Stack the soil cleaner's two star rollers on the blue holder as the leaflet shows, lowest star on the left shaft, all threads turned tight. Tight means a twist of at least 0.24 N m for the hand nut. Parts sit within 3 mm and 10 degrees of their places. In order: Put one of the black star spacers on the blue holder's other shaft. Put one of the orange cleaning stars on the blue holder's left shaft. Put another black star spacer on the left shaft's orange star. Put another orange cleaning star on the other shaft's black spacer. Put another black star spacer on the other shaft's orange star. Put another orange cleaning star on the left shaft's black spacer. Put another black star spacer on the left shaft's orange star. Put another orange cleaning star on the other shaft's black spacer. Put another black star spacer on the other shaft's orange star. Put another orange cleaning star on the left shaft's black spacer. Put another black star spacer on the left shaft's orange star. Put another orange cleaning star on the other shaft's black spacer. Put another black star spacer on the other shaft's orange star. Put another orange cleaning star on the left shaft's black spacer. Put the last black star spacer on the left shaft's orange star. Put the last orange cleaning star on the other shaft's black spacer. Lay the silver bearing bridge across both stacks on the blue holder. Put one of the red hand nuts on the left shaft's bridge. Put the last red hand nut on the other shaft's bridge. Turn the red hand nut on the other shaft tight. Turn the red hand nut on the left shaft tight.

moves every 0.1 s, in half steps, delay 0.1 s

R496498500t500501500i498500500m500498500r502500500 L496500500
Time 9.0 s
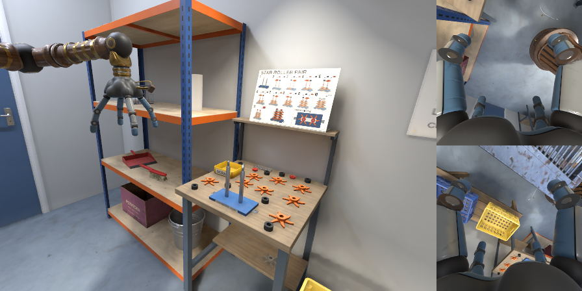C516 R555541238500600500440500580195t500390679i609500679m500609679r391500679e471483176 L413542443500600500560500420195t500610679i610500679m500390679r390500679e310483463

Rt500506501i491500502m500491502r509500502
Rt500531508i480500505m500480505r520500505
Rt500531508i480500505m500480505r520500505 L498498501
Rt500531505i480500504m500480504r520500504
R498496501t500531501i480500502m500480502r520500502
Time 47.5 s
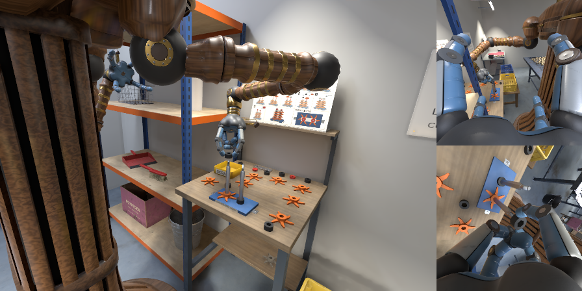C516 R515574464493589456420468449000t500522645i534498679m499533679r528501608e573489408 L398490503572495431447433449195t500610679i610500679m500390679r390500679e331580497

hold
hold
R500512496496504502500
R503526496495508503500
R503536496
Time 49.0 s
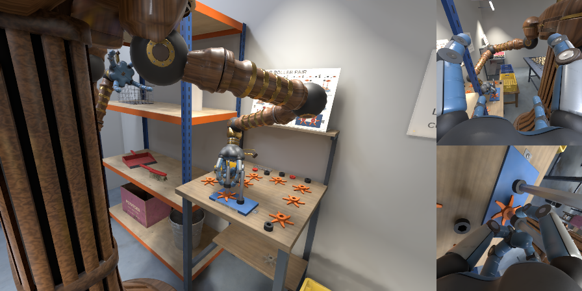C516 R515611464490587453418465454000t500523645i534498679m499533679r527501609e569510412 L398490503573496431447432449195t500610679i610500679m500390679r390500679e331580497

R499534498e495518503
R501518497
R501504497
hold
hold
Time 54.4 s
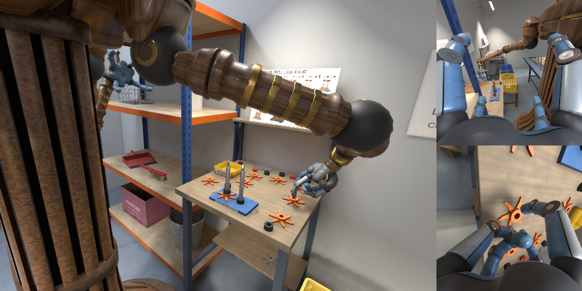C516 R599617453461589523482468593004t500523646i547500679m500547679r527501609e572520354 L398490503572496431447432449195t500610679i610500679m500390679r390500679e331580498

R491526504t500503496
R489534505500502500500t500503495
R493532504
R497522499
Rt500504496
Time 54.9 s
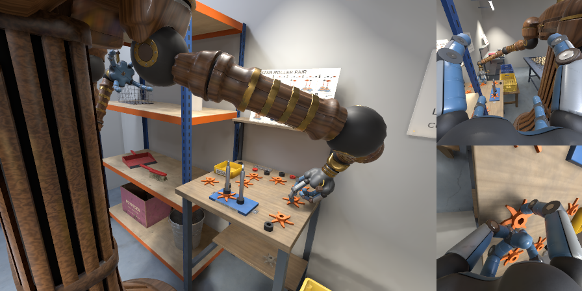C516 R598624454461589523483468593005t500522646i547500679m500547679r528501608e571523356 L398490503573496431447432449195t500610679i610500679m500390679r390500679e330580498

Rt500504496
Rt500504495
Rt500503496
Ri496500501m500496501
hold
Ri496500501m500495501
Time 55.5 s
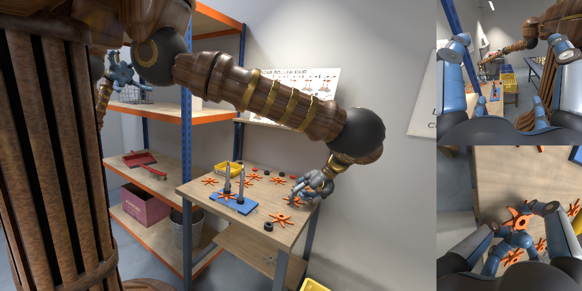C516 R598625454461589523483468593002t500523646i545500680m500544680r527501609e571524356 L398490503573496431447432449195t500610679i610500679m500390679r390500679e330580498

Rt500503495i495500501m500494500
Ri496501501m500493499
Ri495501500m500493498
Rt500504496i493501499m500492498
Rt500504495i491501497m501492498
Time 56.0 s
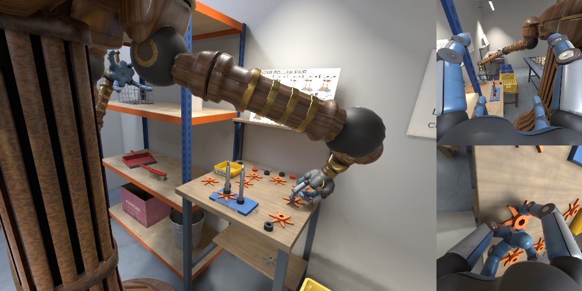C516 R598625454461589523483468593000t500523646i542500681m499537679r527501609e571524356 L398490503573496431447432449195t500610679i610500679m500390679r390500679e330580498

Rt500503495i490500497
R499502498t500502496m503493498
Rt500503496i490502497m505493498
Rt500503495m506493498
hold
R496494497
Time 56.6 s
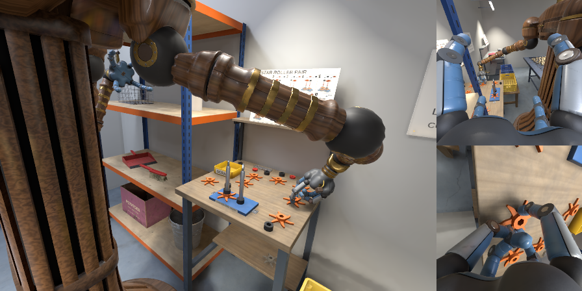C516 R598624454461589524483468593000t500522645i540499680m499536679r528501608e571524356 L398490503573496431447432449195t500610679i610500679m500390679r390500679e330580498

R492478497
R478456495e504470476
R457440490
R437432484500502500500
R425428483e494462443
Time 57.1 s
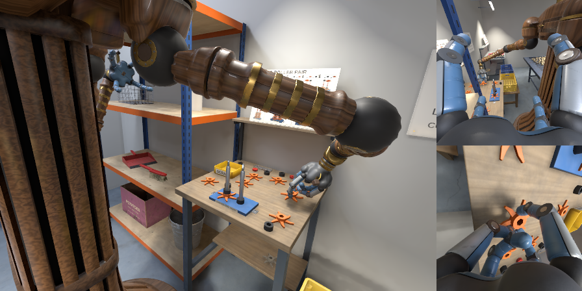C516 R590613452462589524483468593000t500523644i538497680m499535679r527501609e571516346 L398490503572496431447432449195t500610679i610500679m500390679r390500679e330580498

R422424482501502502500e495452445
R420426482501502502500
R420426482499502503500
R421424483
R421424483500502504500e490458462
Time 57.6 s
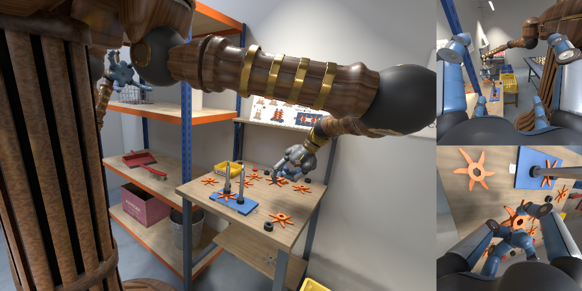C516 R568593447463590525485468594000t500522646i538497680m499535679r528501608e569504331 L398490503572496431447432449195t500610679i610500679m500390679r390500679e330580498

R421426483e490458467
R419428484501502502500e489462470
R414432484501502502500e489462474
R414442489500502504500e493466481
R417458494500502504500
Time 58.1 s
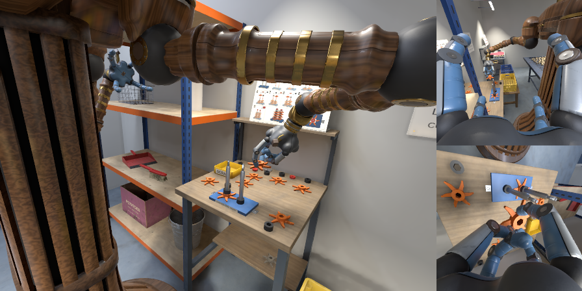C516 R548575443463589526488468594000t500523644i538497680m499535679r527501609e566493323 L398490503572496431447433449195t500610679i610500679m500390679r390500679e331580497

R428482500
R450500502501502502500
R470508502
hold
hold
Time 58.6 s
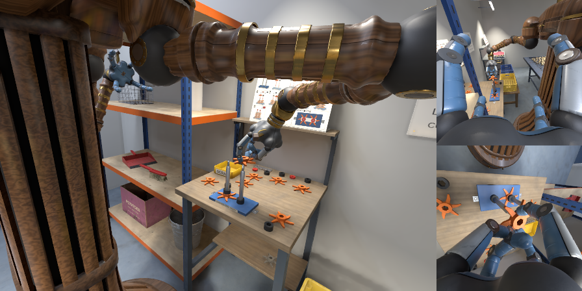C516 R534573443463589526490468594000t500522645i538497680m499535679r527501608e566491322 L398490503572496431447432449195t500610679i610500679m500390679r390500679e331580498

hold
hold
R497506499499506503500
R495516498500514504500
R496528497502512504500e495516494
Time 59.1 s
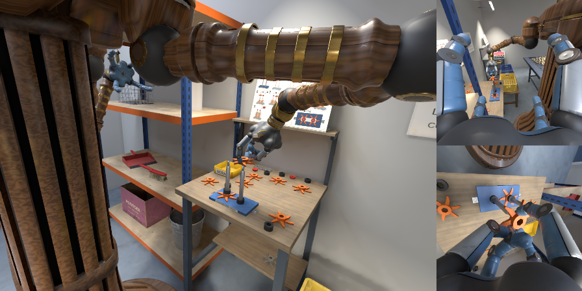C516 R534574443462589527494468595000t500523645i538497680m499535679r527501609e565492322 L398490503573496431447432449195t500610679i610500679m500390679r390500679e331580498

R499540498501506502500
R497546499
R497550499
R497560499
R499574498e500542509
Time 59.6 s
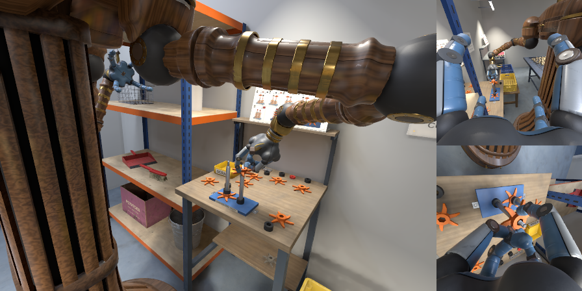C516 R533589443462588529498468595000t500523645i537497680m499535679r527501609e564501321 L398490503573496431447432449195t500610679i610500679m500390679r390500679e331580498

R499582498e500544513
R499584498500502500500e497548513
R497578499e496544511
R499570498
R499554498
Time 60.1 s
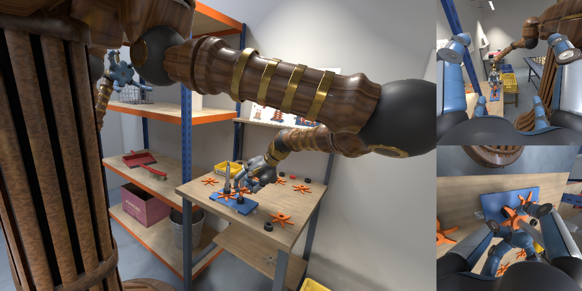C516 R533611443461587530499468595000t500523645i537496680m499535679r528501609e563514324 L398490503573496431447432449195t500610679i610500679m500390679r390500679e330580498

R497536499
R499518498
hold
hold
hold
Rt500503494i504500499m500504499
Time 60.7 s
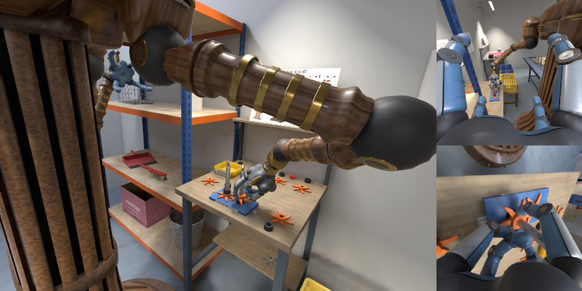C516 R533616443462587530499467595000t500523644i537496680m499535679r527501609e563517325 L398490503573496431447433449195t500610679i610500679m500390679r390500679e331580498

hold
Ri504500499m500504499
Rt500504496i506500500m500505500
Ri506501500m500507500
Rt500504497i504502501m500507501
